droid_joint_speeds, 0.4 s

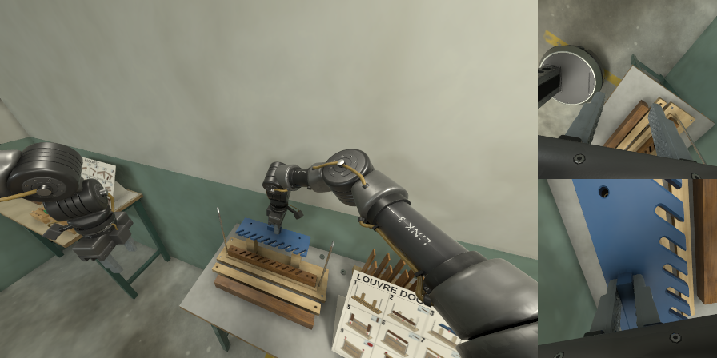R joints 94 -2 -129 56 -58 24 -91, 636 -101 234, 0 0 -100, -89 45 0, 16. L joints 118 49 -119 118 -75 13 -119, 460 351 384, 0 0 -100, 100 -9 0, 52. Torso joints 940. Base. Camera 138 -9 834, 82 -9 -56, -11 -99 0

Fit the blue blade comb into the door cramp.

[-0.15, -0.01, 0.12, -0.15, -0.09, -0.11, -0.14, 1.00, -0.01, 0.00, 0.00, 0.01, 0.00, -0.01, 0.01, 0.53, 0.004, 0.000, 0.000, 0.000]
